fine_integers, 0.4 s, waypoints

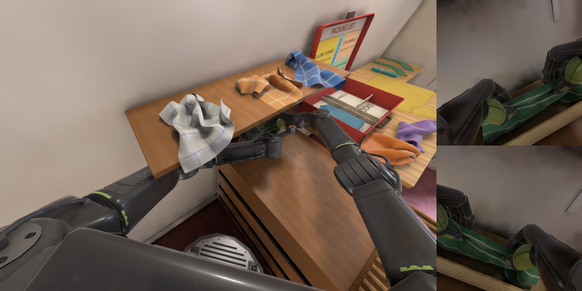R 688 -121 754, 4 45 -89, 68 64 35, 0, tips 16 38 125, 21 55 125, 4 49 126, -12 49 121, -27 54 110. L 605 -40 754, 46 -1 -89, -68 -65 -34, 0, tips 17 -41 123, 20 -56 125, 5 -50 125, -12 -47 121, -28 -53 110. Base. Head 12 50. Camera 99 14 1265, 63 13 -77, 21 -98 0
68828,-12059,75447,-10886,-27237,-6663,0,1587,3765,12507,2072,5483,12517,388,4917,12632,-1231,4864,12142,-2676,5429,11005,60517,-4046,75414,-26145,12144,-6365,0,1741,-4076,12348,2044,-5605,12459,451,-4959,12481,-1216,-4676,12078,-2820,-5327,10993,0,0,0,2083,8722

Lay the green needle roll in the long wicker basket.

68929,-12166,75574,-10993,-27218,-6674,0,1699,5774,11805,2075,4682,12217,488,4317,12332,-1188,4711,12026,-2705,5125,10869,60471,-3947,75489,-26192,11995,-6327,0,1828,-6347,11329,2059,-4542,12028,431,-4442,12203,-1200,-4594,12038,-2705,-5052,10929,-5,-7,2,2061,8725
